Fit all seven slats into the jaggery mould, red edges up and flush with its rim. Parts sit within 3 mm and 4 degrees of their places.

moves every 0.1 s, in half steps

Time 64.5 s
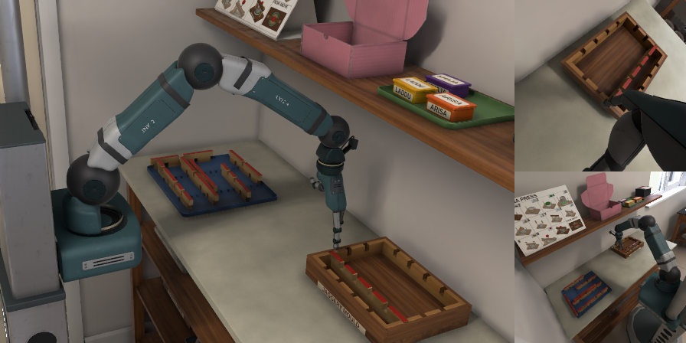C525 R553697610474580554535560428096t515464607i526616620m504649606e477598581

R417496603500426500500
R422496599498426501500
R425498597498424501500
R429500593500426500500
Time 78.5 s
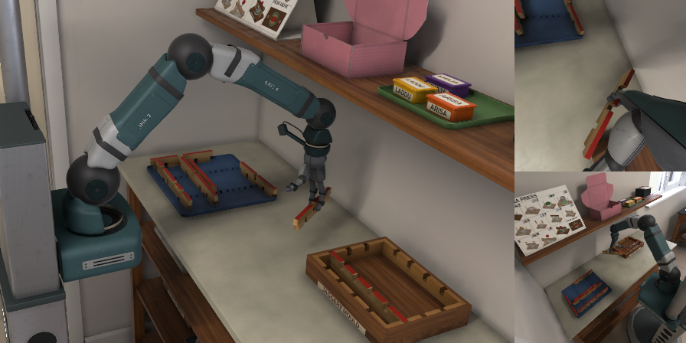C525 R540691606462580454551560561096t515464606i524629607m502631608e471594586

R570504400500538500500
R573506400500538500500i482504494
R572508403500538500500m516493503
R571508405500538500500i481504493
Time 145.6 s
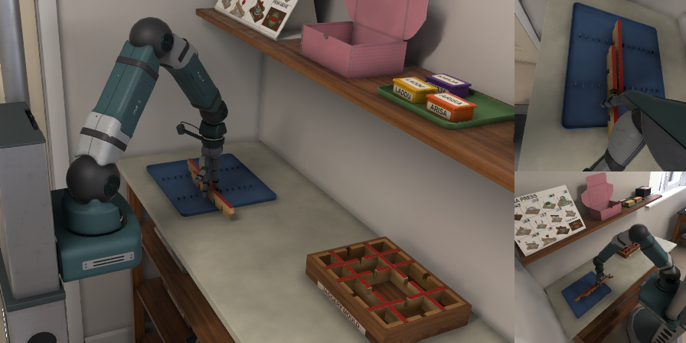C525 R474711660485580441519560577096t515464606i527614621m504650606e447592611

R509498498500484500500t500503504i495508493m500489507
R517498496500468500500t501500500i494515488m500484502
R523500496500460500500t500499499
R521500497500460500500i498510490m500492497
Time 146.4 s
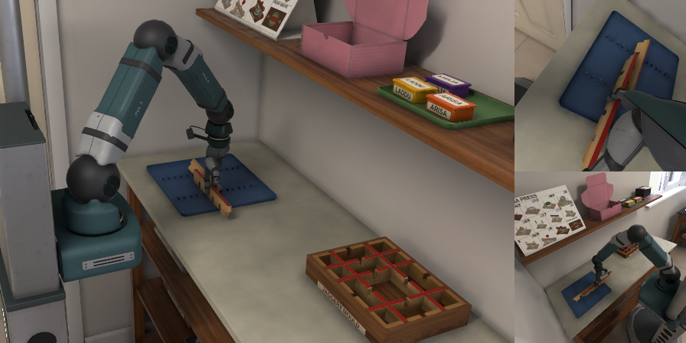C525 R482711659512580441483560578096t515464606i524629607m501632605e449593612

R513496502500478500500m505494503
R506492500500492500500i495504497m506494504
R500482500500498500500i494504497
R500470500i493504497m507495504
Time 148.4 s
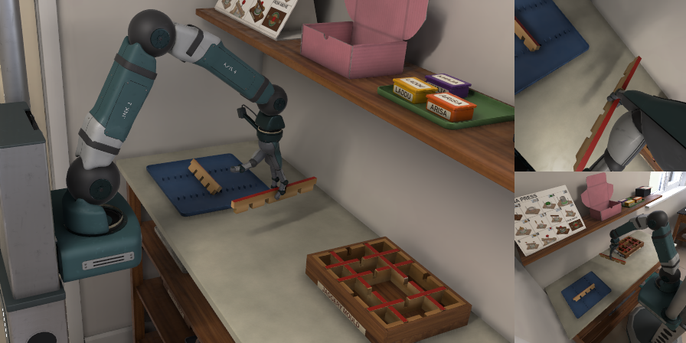C525 R510686619447580471570561539096t515464606i524630607m502630608e452582584

R576502445500572500500i484503495
R581504446500572500500
R586506447500574497500i483502496m515495502
R592510447500574497500
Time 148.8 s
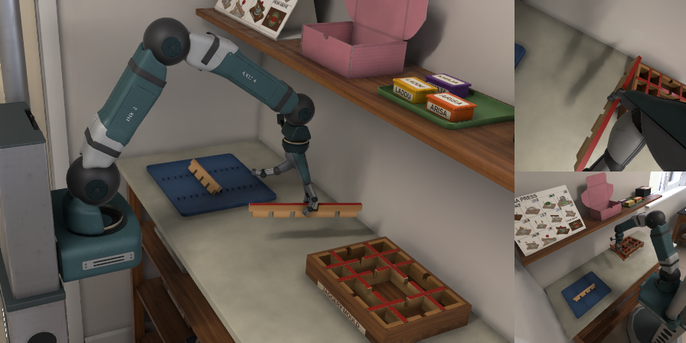C525 R526687609439579501579561498096t515464606i524630607m502631608e460586581

R596512446500574500500i482501496m516495502
R603514445500574500500
R609514443500574497500
R612516440500574497500i481501496m517494502
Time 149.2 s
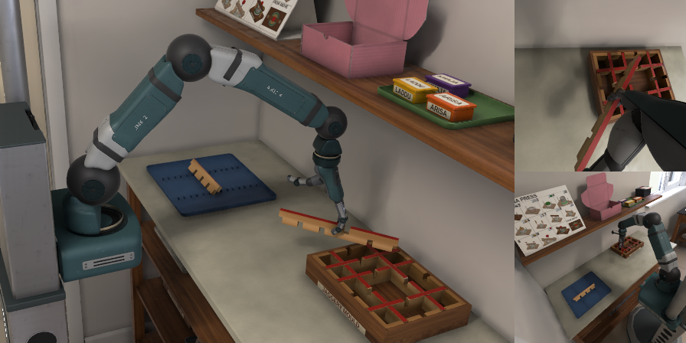C525 R547689599448579531568561458096t515464606i523630607m502631608e473593577

R612518437499572498500
R614520436500570500500i480501496
R607518440499564498500m518494502
R593518446500556497500
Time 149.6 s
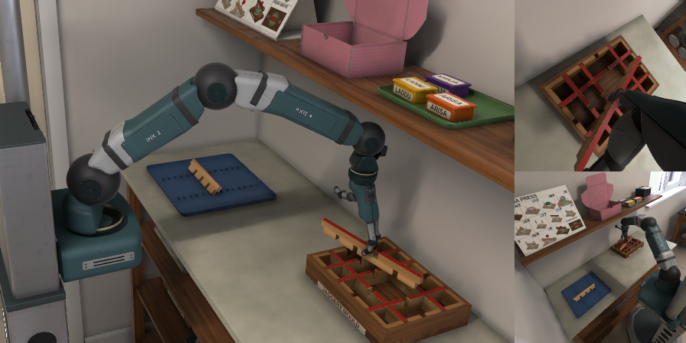C525 R570692587469579552539561431096t515464606i523630607m502631608e487607572

R568516460500540497500i479500495
R544512475500526497500m519494502
R522506489
R507502496500504500500i478500495m520494502
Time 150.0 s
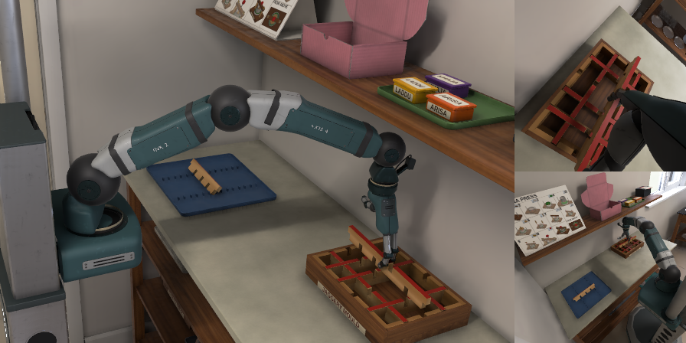C525 R581695581481580557525560424096t515464606i523630607m502631608e493616569

Rm520493502
Ri477500495
Rm521493502
Ri476500495
R500504503
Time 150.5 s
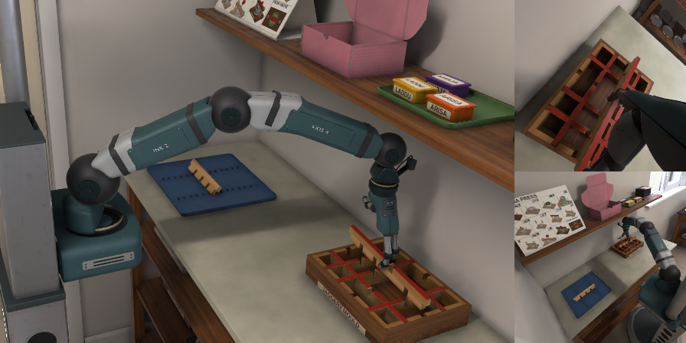C525 R581695581481580557524560424096t515464606i523629607m502630608e494617569

R498508504i475500495
R498510504m522493502
R500510503i474500495
R501512502m523493502
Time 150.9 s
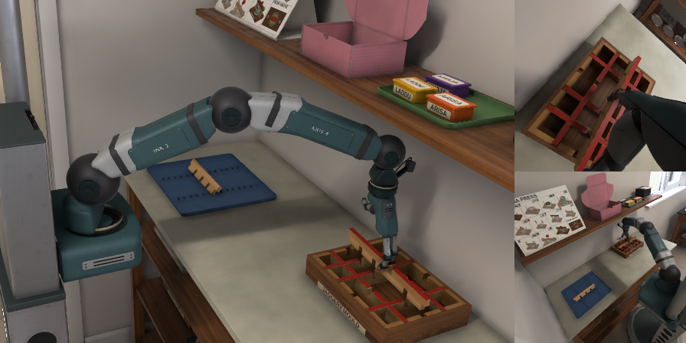C525 R581697582481580557524560424096t515464606i523630607m502630608e494617570

R500512500
R500512500
R499512498m524493501
R500512500i474499494
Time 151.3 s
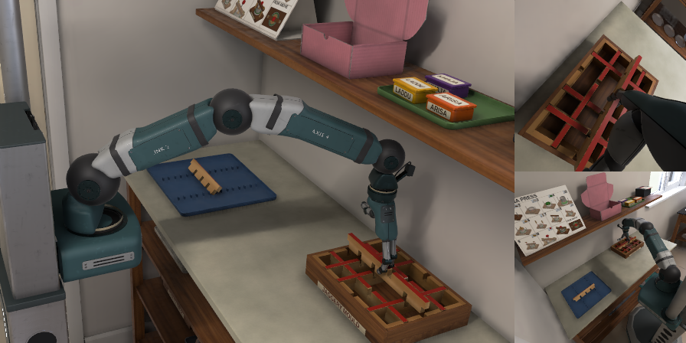C525 R581699582481580557524560424096t515464606i523630608m502631608e494618570

R500512500
R500510500
R500510500
R500512500i474500494m524493501
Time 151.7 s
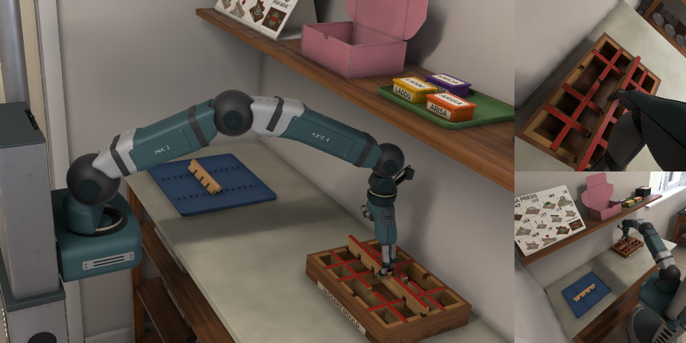C525 R581702582481580557524560424096t515464606i523629607m502630608e495619570

R500512500
R500512500
R500512500
R500512500
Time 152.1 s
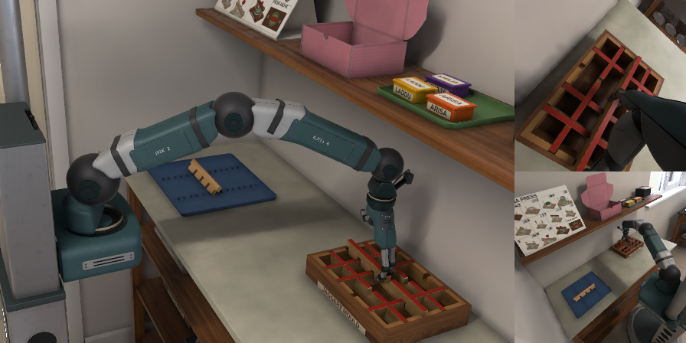C525 R581704582481580557524560424096t515464606i523630607m502630608e495620570

R500510500
R500510500i474500493m524493500
R500512500
R500512500
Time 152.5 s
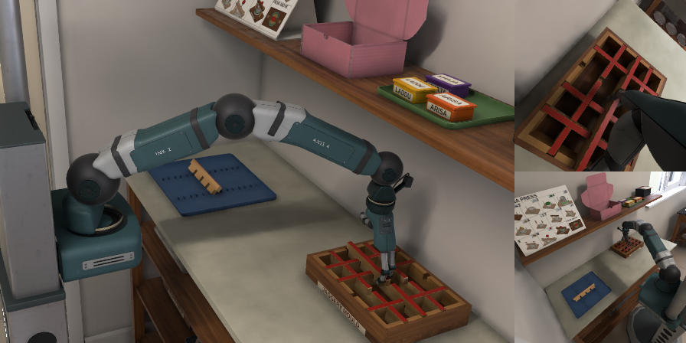C525 R581707582481580557524560424096t515464606i523630607m502630608e496621570

R498512501
R498512501
R500512500
Ri474499495
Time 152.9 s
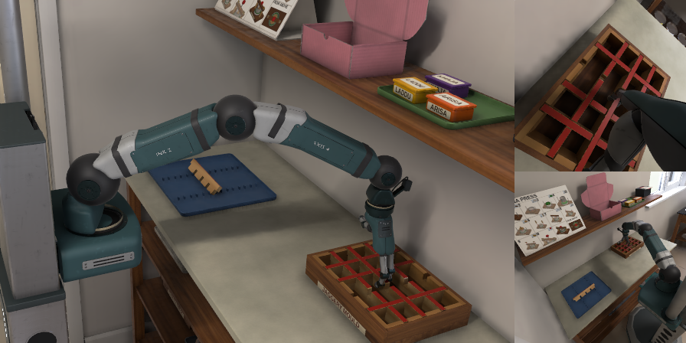C525 R581709582481580557524560424096t515464606i523630606m502631607e496621570

Rm524492502
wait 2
Ri491497502m508504498
R500502500500500500500i500495506m501508497
Ri500495505m503503501
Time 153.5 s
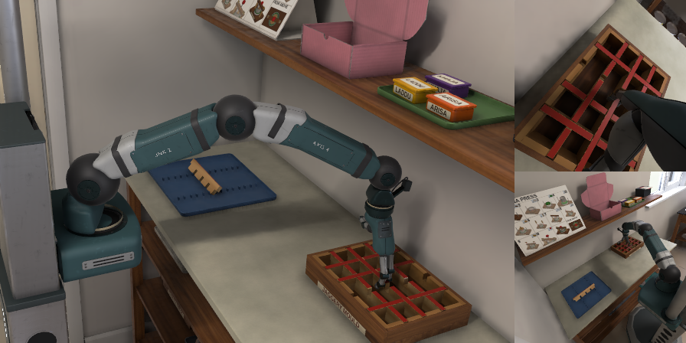C525 R581709582481580557524560424096t515464606i524630608m501633607e496621570

Rm505501503
Ri499497503m507498505
Ri499497503m508497506
Ri499497503m509498504
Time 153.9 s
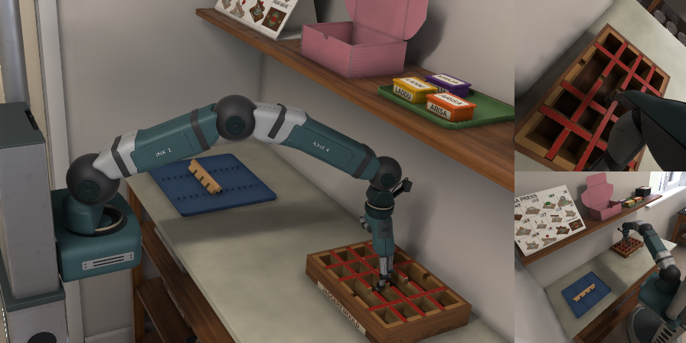C525 R581709581482580557524560424096t515464606i526625613m503636610e496621570

Ri499496503m509501501
Rm509506497
Ri499496503m508510493
Rm506513489
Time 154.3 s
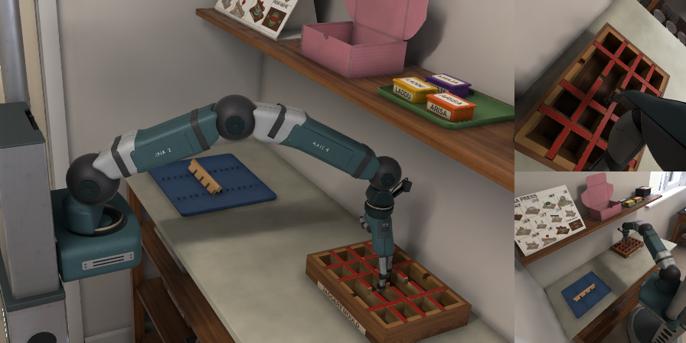C525 R581710582481580557523560424096t515464606i527622616m505643607e496621570

Ri499496503m505513488
R504500502499500498500m503512487
R510498502499514498500i499497502m501509490
R518498503499528498500i500497502m498504496
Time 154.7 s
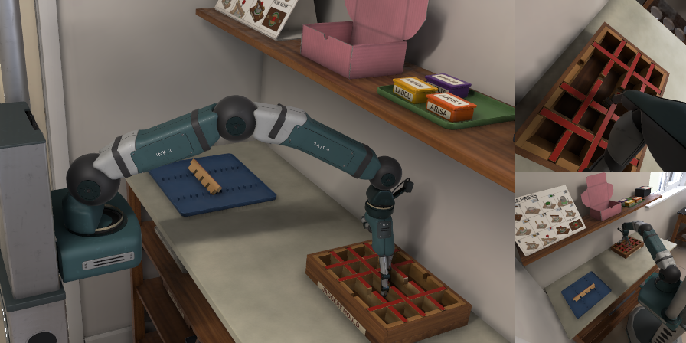C525 R582710582486580559518560422096t515464606i526619618m507657593e496622570

R521500503500536500500i500497502m495497506
R523500502500538500500m497495509
R521498500500538500500m500495508
R521494500500538500500m501495507
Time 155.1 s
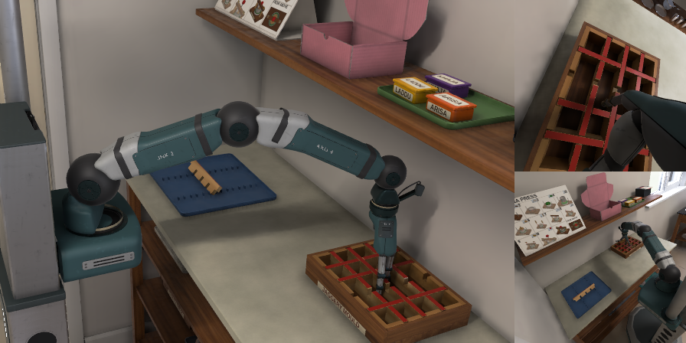C525 R587709582502580560497560420096t515464606i526616620m503653601e498625570

R521486497500538500500m501496505
R517478498500536500500
R501468510500518500500
R477460528500494500500
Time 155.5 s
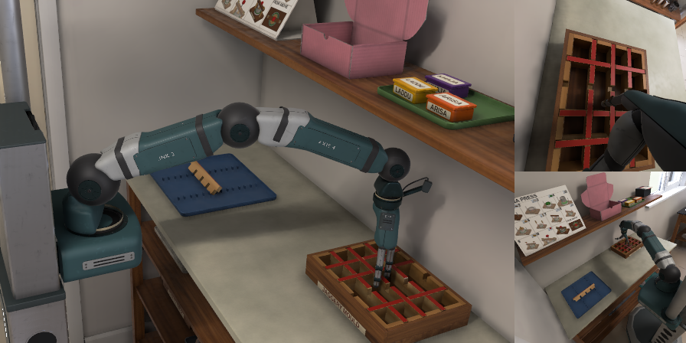C525 R589704584512580559482560422096t515464606i526616620m504650605e498626571

R448458553500472500500
R424462574500456500500
R401470593500444500500
R386478604500438500500
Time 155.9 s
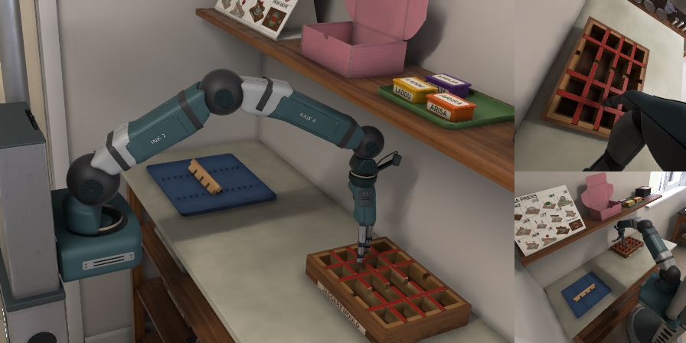C525 R572697600494580560508560421096t515464606i526616620m504650605e488610577

R379486604500434500500
R378494603500432500500
R379496599498430501500
R382498596498430501500
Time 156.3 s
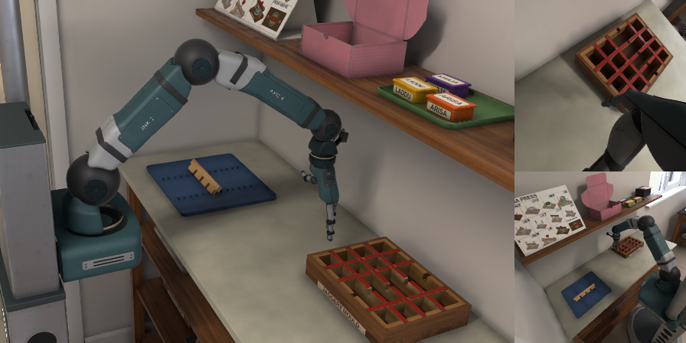C525 R546696620467580550544560433096t515464606i526616620m504649605e474596584

R385498594498430501500
R387498589498430501500
R392498586498432501500
R395498583500432500500
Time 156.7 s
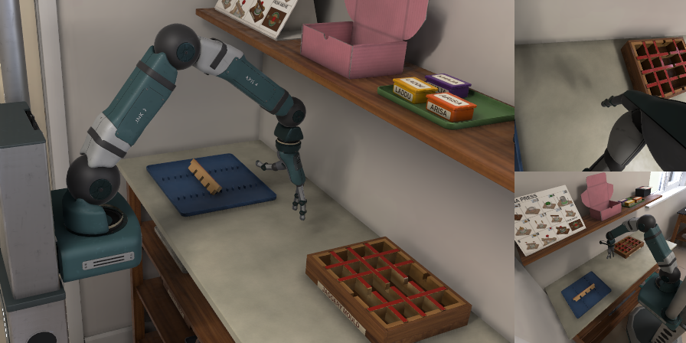C525 R522696637447580529570560462096t515464606i526616620m504649605e463590591

R399500582500432500500
R403502581500430500500
R409506578498430501500
R412506579498430501500
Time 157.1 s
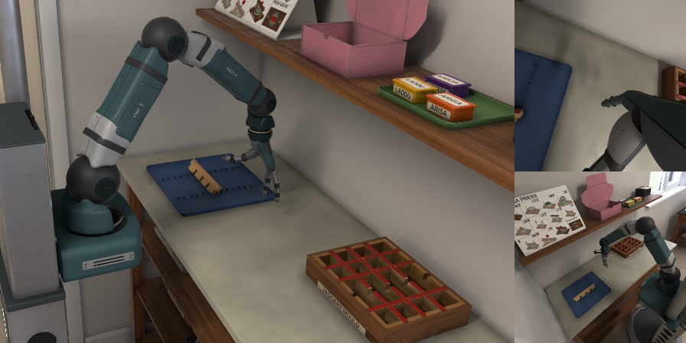C525 R504696650440580504580560495096t515464606i526616620m504649605e456588597

R418508579500432500500
R420510579500432500500
R426512580500432500500
R430514581500432500500
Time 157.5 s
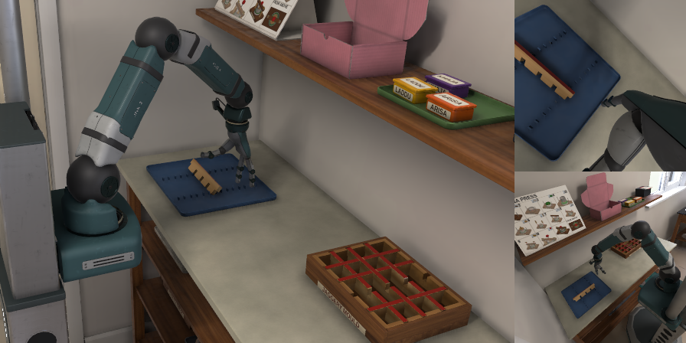C525 R486698666447580472571560537096t515464606i526616620m504649605e451590606

R434514586500432500500
R438514588500432500500
R442512589500434500500
R447510588502436499500
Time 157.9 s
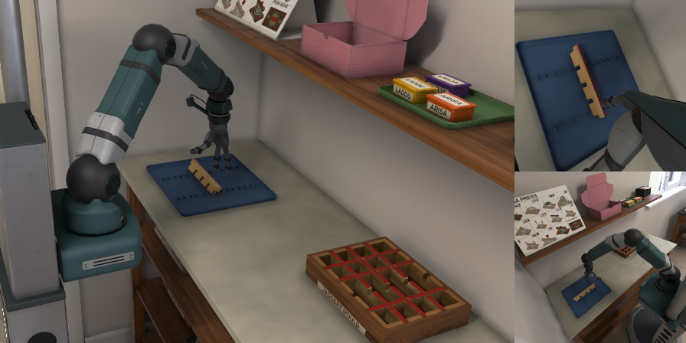C525 R474701683466579450545561565096t515464606i526616620m504649605e447597618

R453510583502442499500
R461508571500450500500
R473506552500464500500
R483504533500476500500
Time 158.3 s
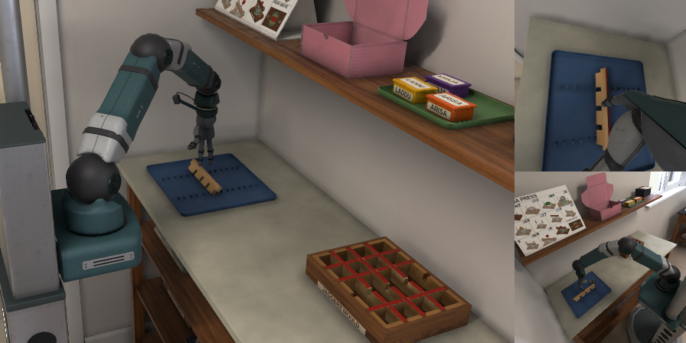C525 R467702696483580442522561576096t515464606i526616620m504649605e444605628

R493500517
hold
R500500500502500499500
hold
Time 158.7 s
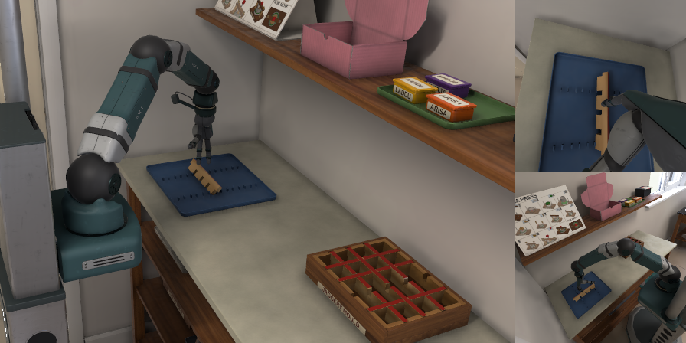C525 R466703698485580441520560577096t515464606i526616620m504649605e444606629

hold
R501512502
R501526502
R500536500
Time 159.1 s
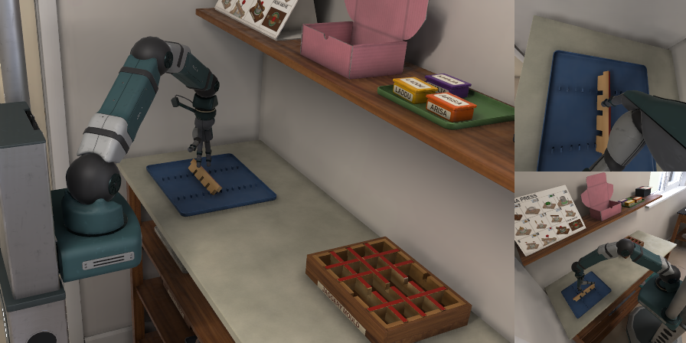C525 R466706698485580442520560577096t515464606i526616620m504649605e444607630

R500536500
R500530500500500500500
R500522500
R497510497
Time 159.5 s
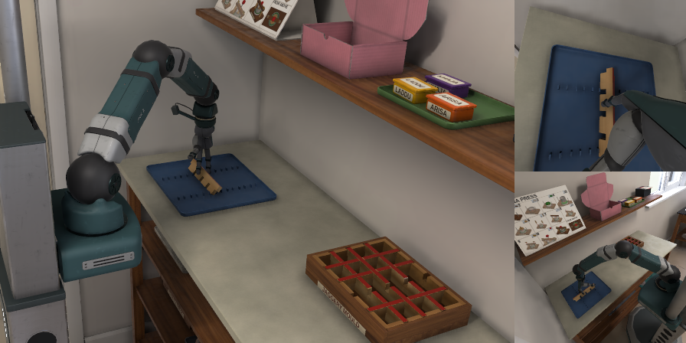C525 R466711698485580442520560577096t515464606i526616620m504649605e444610632

hold
R495496497i500499501
R492494497
R490492495
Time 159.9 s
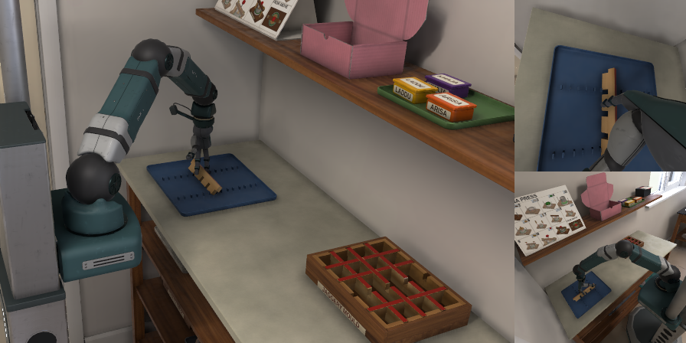C525 R465711697485580442520560577096t515464606i526614621m504650605e444609631

R490492495
R490494495
R490496495m501500501
R492500497
